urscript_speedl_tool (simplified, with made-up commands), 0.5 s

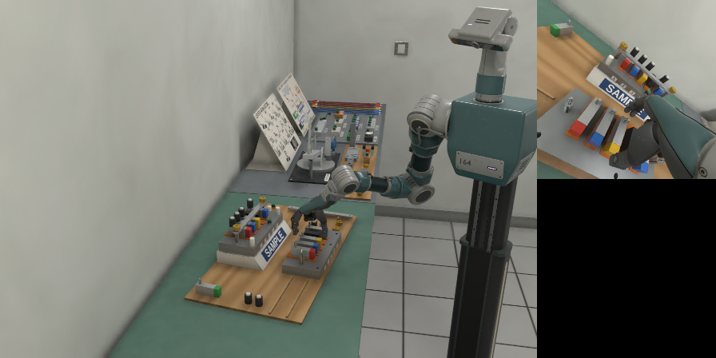R 127 867 1659, 0 100 1, -94 -1 35, 81, tips 15 -1 124, 24 95 126, 6 95 125, -10 41 61, -21 39 55. Base. Camera 959, 0 38 93, 100 1 0

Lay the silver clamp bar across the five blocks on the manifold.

speedl(in_tool([0.001, -0.001, -0.027, 0.00, 0.00, 0.00]), a=5)
rq_move(40)
set_thumb([0.000, 0.000, 0.000])
set_index([0.000, 0.000, 0.000])
set_middle([0.000, 0.000, 0.000])
set_ring([0.000, -0.001, 0.010])
set_little([-0.001, 0.000, 0.007])
set_base([0.000, 0.000, 0.000])
